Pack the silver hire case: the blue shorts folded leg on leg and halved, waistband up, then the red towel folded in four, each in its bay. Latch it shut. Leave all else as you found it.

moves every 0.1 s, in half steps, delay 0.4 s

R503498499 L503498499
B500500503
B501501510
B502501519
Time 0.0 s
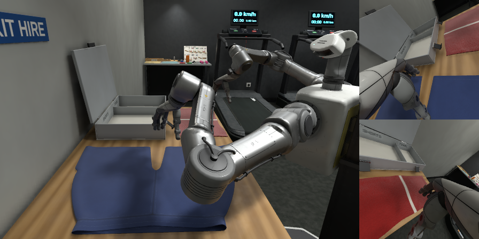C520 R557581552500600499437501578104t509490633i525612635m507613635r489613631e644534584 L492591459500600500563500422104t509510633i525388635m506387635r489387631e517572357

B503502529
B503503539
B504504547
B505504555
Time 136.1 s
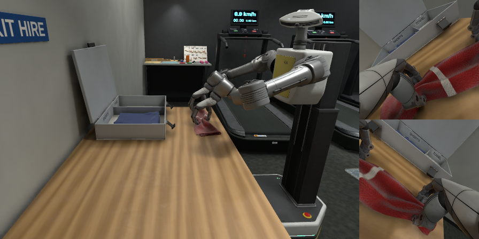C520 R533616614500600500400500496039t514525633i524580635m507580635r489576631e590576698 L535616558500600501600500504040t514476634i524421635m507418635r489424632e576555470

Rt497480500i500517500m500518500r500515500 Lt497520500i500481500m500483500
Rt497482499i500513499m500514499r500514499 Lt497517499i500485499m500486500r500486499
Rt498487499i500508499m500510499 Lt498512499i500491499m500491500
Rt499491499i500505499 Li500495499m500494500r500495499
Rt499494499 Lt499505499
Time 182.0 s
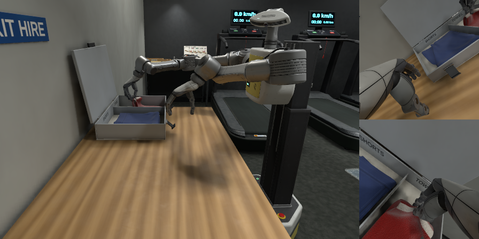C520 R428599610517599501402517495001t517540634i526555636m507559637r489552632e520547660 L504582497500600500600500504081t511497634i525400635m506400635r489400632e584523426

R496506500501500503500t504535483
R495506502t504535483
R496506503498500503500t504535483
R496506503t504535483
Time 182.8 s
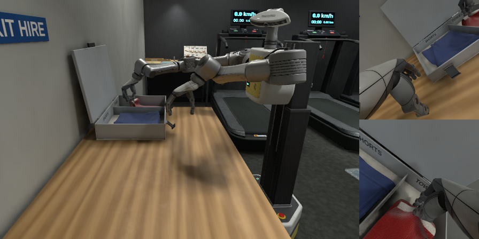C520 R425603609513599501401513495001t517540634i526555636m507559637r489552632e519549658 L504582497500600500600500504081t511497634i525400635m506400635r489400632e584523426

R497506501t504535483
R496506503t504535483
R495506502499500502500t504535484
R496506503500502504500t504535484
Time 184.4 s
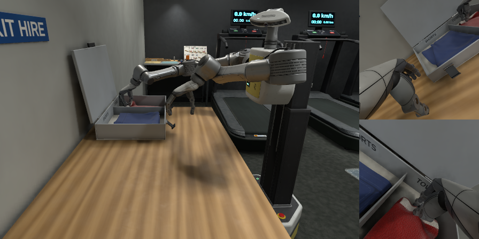C520 R419611609506600501400506495001t517540634i526555636m507559638r489552632e519555654 L504582497500600500600500504081t511497634i525400635m506400635r489400632e584523426

Rt504534484
Rt504534484
R503500504t503527488i496484493m499490494r500504500
R503498504t500506497i499504500m500504498r499514501
Rt498488500i498517500m500514498r500517500
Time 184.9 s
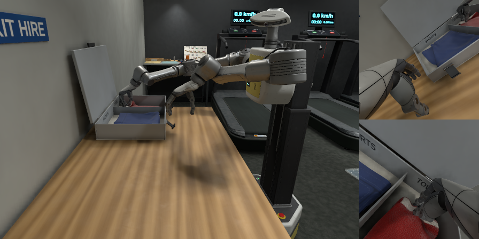C520 R418611609505600501400505495001t517540634i526555636m507559638r489552632e519554654 L504582497500600500600500504081t511497634i525400635m506400635r489400632e584523426

R503498502t497485500i497521500r500519500
R503496502t497483501i498519499m500513499r500511499
Rt498488500i499507499m500506500r500507499
R503494502t499492500m500502500
R503494502498500499500i500498500
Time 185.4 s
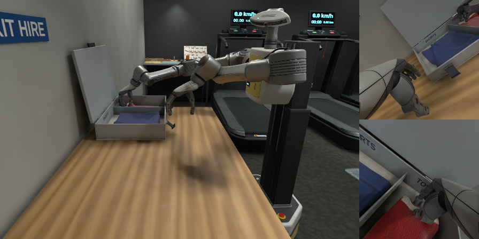C520 R418611609505600501400505495016t516535634i526566636m507569636r489567632e519554654 L504582497500600500600500504081t511497634i525400635m506400635r489400632e584523426

Rt500502500
Rt501505500i500499500
R502496501
R502492501
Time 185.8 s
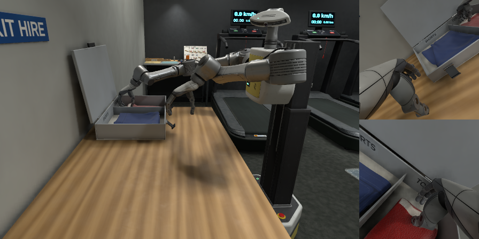C520 R418611609505600501400505495041t514520634i525577635m507577635r489577631e519554654 L504582497500600500600500504081t511497634i525400635m506400635r489400632e584523426

R503490502
R503490502t500501500
R503486502
R503482502
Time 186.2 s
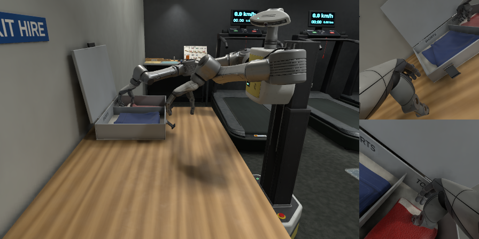C520 R418610609506600500400506495036t514524634i525576635m507576635r489577631e519554654 L504582497500600500600500504081t511497634i525400635m506400635r489400632e584523426

R502476501
R502474501
R503480502
hold
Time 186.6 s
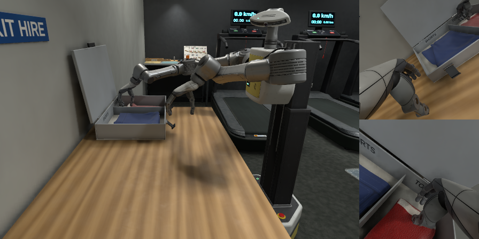C520 R418608609506600500400506496035t514525634i525576635m507576635r489577631e519553655 L504582497500600500600500504081t511497634i525400635m506400635r489400632e584523426

hold
hold
hold
R502492501 L503492502
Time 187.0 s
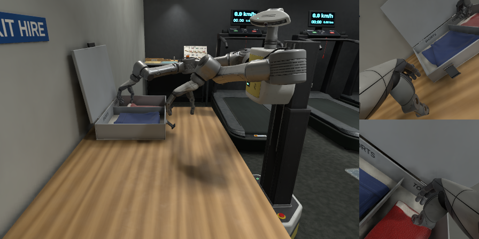C520 R418604609506600500400506495035t514525634i525576635m507576635r489577631e519551655 L504582497500600500600500504081t511497634i525400635m506400635r489400632e584523426

R502482501e498484495 L503482502e496486500
R503468502e498470495 L502468501e495474502
R503456502e498462495 L501456503e493464501
R503454502e499462493 L503454502e495464502
R503458502e498464492 L502458501e495466502
R503462502e498466492 L502462501e495466502
